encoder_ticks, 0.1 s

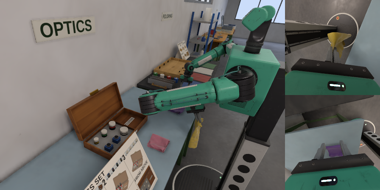R joints 93 78 -124 116 -98 56 -52, 432 -412 138, 1 14 -99, -100 0 -1, 50. L joints 70 23 -108 131 -95 74 17, 207 44 160, -46 0 -89, 89 1 -46, 3. Torso joints 772. Base. Camera 155 1039 829, 38 -79 -48, -88 -46 6
3105,2935,634,3365,935,2686,1455,50,2848,2313,817,3534,970,2893,2244,3,772,0,0,2048

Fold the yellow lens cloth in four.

3105,2935,634,3365,935,2686,1455,50,2819,2311,783,3512,890,2877,2243,0,772,0,0,2048
